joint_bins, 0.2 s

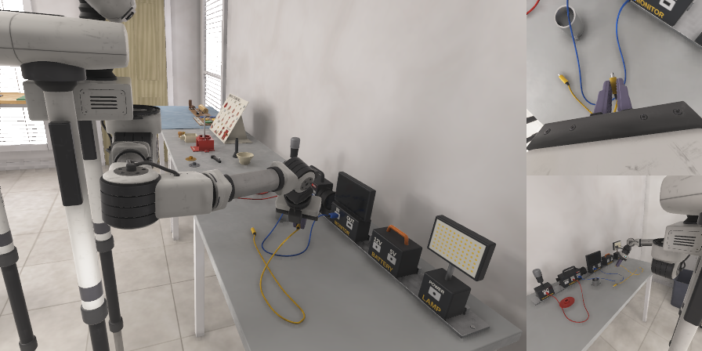R joints 97 94 -92 117 -69 59 -36, 658 -175 101, 34 42 -84, 77 -64 -1, 10. Torso joints 687. Base. Camera 250 -881 540, 35 87 -35, 93 -35 7

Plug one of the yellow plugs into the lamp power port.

127 129 126 104 126 126 135 0 128 128 128 128
